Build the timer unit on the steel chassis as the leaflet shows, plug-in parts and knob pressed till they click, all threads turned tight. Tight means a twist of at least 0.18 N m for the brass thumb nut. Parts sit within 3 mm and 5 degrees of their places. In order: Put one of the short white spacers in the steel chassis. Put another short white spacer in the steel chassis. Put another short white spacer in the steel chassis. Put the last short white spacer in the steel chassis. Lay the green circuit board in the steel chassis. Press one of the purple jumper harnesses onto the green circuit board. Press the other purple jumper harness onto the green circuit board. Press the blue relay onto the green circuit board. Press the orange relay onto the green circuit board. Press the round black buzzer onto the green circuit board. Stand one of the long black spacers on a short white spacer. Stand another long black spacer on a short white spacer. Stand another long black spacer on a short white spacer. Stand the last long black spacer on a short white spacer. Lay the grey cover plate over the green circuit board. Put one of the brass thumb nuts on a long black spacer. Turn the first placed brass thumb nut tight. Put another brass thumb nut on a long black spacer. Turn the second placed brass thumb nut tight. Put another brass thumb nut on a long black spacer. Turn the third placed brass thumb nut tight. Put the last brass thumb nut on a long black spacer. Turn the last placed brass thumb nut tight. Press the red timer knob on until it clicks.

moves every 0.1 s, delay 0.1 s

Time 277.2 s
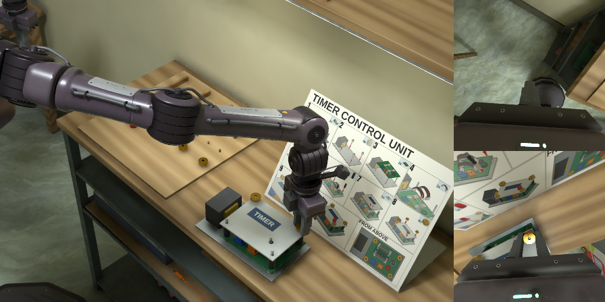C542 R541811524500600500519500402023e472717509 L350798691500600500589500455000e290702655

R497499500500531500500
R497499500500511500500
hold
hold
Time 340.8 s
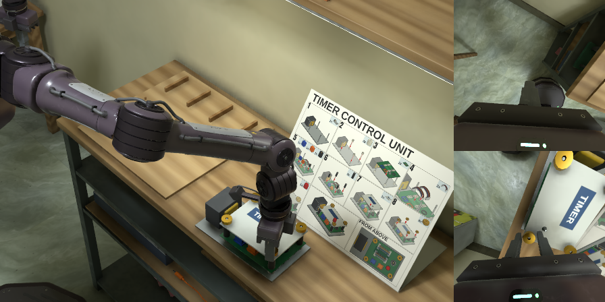C542 R523811505500600500510500599032e461705485 L350798691500600500589500455000e290703655

R499498500500446499500
R498498499500447500500
R498499499500446500500e502499503
R499500500500446500500
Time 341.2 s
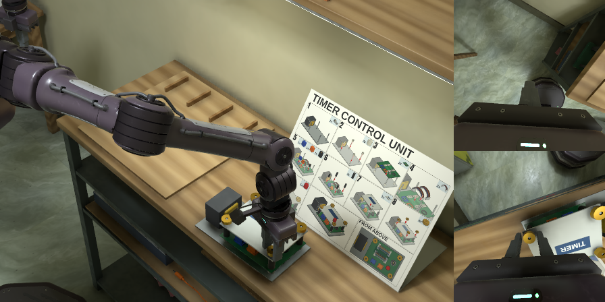C542 R523811505500600500433500575032e461703486 L350799691500600500589500455000e290703655

R499499500500446500500
R499499500500446500500
R499499499500447499500e502499503
R498499500500450499468
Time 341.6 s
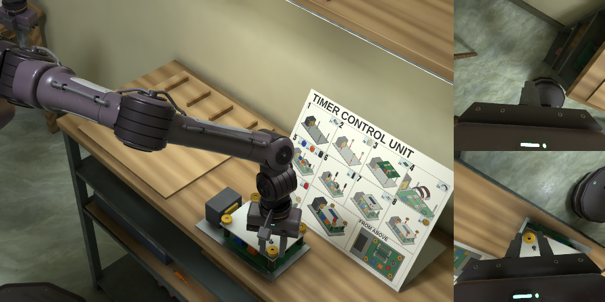C542 R523811506500600500401500512032e461701487 L350798691500600500589500455000e290703655

R498498499500466500500
R498499499500485500500
R499499500500495500500
hold
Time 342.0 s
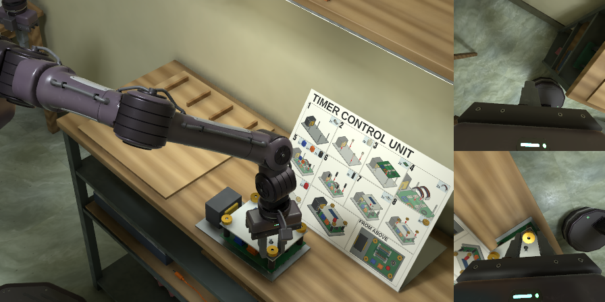C542 R523811506501600500405501469025e461700487 L350798691500600500589500455000e290703655

hold
hold
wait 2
R498499499500523500500
R498499499500547500500
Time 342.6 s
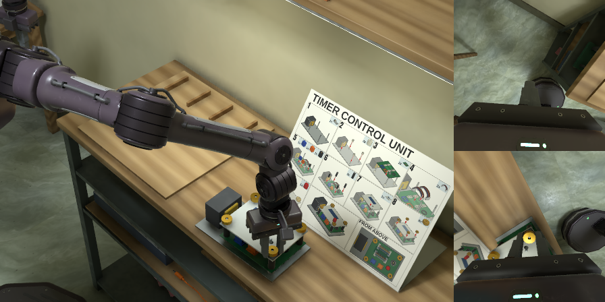C542 R523811506501600500403501474024e461700487 L350798691500600500589500455000e290703655

R498499499500554500500e501508500
R498499499500554500500
R498499499501554500500
R498499499501554500500
